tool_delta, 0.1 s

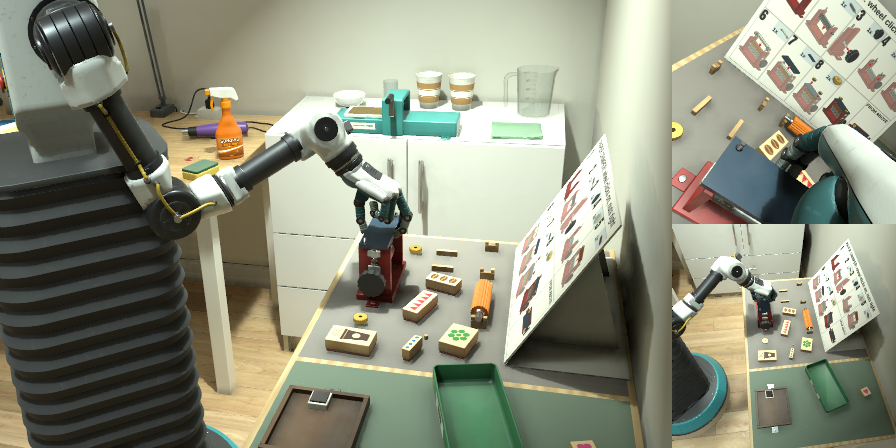R 62 609 1297, 0 100 0, 97 0 -25, 49, tips 15 14 124, 23 78 126, 6 78 125, -10 40 59, -21 40 54. Base. Camera 728, -2 42 91, 100 4 0

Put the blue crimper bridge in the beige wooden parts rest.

R500500497500500500485t501520497i499490499m500489498r500500499l500501498 B500500500
